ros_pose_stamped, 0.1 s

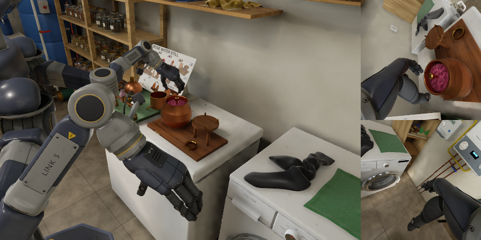R 312 -529 316, 5 1 -100, 71 -70 3, 96, tips 15 -12 123, 21 106 124, 4 106 125, -13 107 122, -28 104 102. L 659 157 204, 33 20 -92, -60 80 -4, 58, tips 15 -10 125, 23 -84 125, 7 -83 125, -10 -40 66, -21 -39 60. Base. Camera 170 -837 712, 40 75 -53, 89 -46 2
right_pose: {position: {x: 0.3119, y: -0.5288, z: 0.3162}, orientation: {x: 0.922, y: 0.386, z: 0.022, w: 0.006}}
right_gripper: {position: 0.0960}
right_thumb: {thumb_x: 0.0150, thumb_y: -0.0120, thumb_z: 0.1231}
right_index: {index_x: 0.0211, index_y: 0.1056, index_z: 0.1242}
right_middle: {middle_x: 0.0040, middle_y: 0.1063, middle_z: 0.1253}
right_ring: {ring_x: -0.0125, ring_y: 0.1067, ring_z: 0.1216}
right_little: {little_x: -0.0281, little_y: 0.1044, little_z: 0.1022}
left_pose: {position: {x: 0.6592, y: 0.1569, z: 0.2038}, orientation: {x: -0.313, y: 0.929, z: 0.043, w: 0.192}}
left_gripper: {position: 0.0580}
left_thumb: {thumb_x: 0.0150, thumb_y: -0.0104, thumb_z: 0.1246}
left_index: {index_x: 0.0234, index_y: -0.0836, index_z: 0.1249}
left_middle: {middle_x: 0.0066, middle_y: -0.0832, middle_z: 0.1255}
left_ring: {ring_x: -0.0097, ring_y: -0.0400, ring_z: 0.0659}
left_little: {little_x: -0.0214, little_y: -0.0394, little_z: 0.0597}
base: {forward: 0.0000, left: 0.0000, turn_left: 0.000}

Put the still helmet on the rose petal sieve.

right_pose: {position: {x: 0.3119, y: -0.5284, z: 0.3160}, orientation: {x: 0.922, y: 0.386, z: 0.022, w: 0.006}}
left_pose: {position: {x: 0.6510, y: 0.2099, z: 0.2119}, orientation: {x: -0.327, y: 0.923, z: 0.052, w: 0.197}}
left_gripper: {position: 0.0581}
left_thumb: {thumb_x: 0.0151, thumb_y: -0.0104, thumb_z: 0.1246}
left_index: {index_x: 0.0234, index_y: -0.0834, index_z: 0.1249}
left_ring: {ring_x: -0.0097, ring_y: -0.0404, ring_z: 0.0660}
left_little: {little_x: -0.0208, little_y: -0.0395, little_z: 0.0590}
base: {forward: 0.0000, left: 0.0001, turn_left: 0.000}
